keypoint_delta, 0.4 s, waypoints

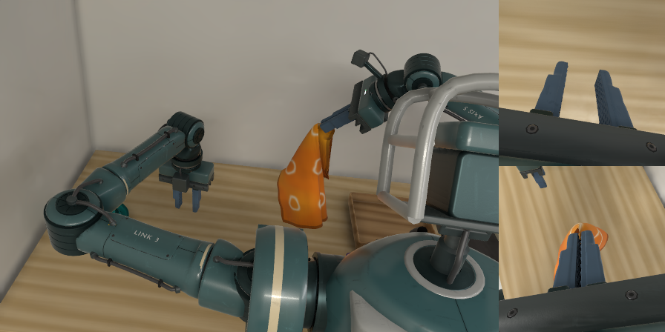R 200 468 849, -64 70 30, 24 -18 95, 2. L -83 703 851, 2 100 9, 97 0 -24, 31. Base. Camera 1675, 5 57 82, 100 -8 0

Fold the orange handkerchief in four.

R495480500499501496501499504 L496499515529491475527505465
